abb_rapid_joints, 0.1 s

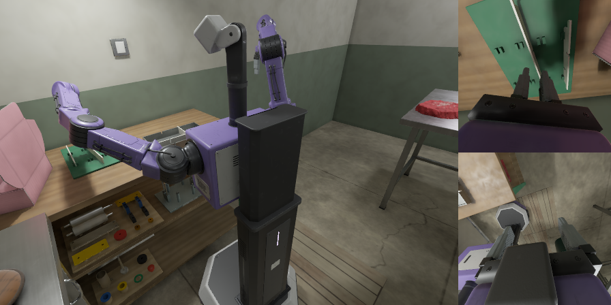R joints 169 -6 -43 78 55 -122 2, 402 -420 320, 0 0 -100, 0 -100 0, 94. L joints 121 45 61 49 74 113 127, 624 469 119, 12 -4 -99, 29 96 0, 24. Torso joints 590. Base. Camera -514 431 537, 72 -48 -50, -57 -82 -4
T_ROB_R: MoveAbsJ [168.8,-6.4,-42.9,78.0,55.0,-121.8,1.9], vmax, fine, tool0;
T_ROB_R: g_MoveTo 94.0;
T_ROB_L: MoveAbsJ [120.7,44.9,61.0,49.0,74.4,112.7,126.8], vmax, fine, tool0;
T_ROB_L: g_MoveTo 23.6;
Set_torso [590.3];
Set_base [0.0,0.0,0.0];

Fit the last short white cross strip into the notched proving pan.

T_ROB_L: MoveAbsJ [119.5,47.0,62.7,47.4,74.1,107.7,136.7], vmax, fine, tool0;
Set_base [0.1,0.0,0.0];
